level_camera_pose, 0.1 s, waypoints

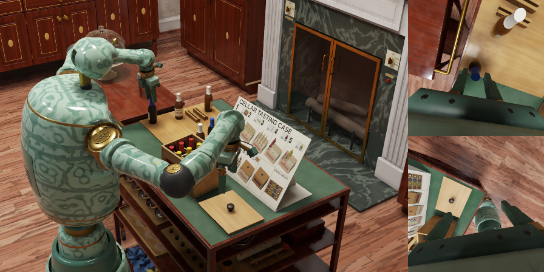R 78 1032 1452, -1 100 0, -34 0 -94, 110. L -241 1154 2266, 9 99 8, 63 0 -77, 36. Base. Camera 2072, 0 51 86, 100 0 0
R519758613499600500466500406110 L440789816509599508563500423036 B500500500

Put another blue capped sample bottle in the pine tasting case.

R520758613499600500466500406110 L440788816509599508563500422036 B500500501
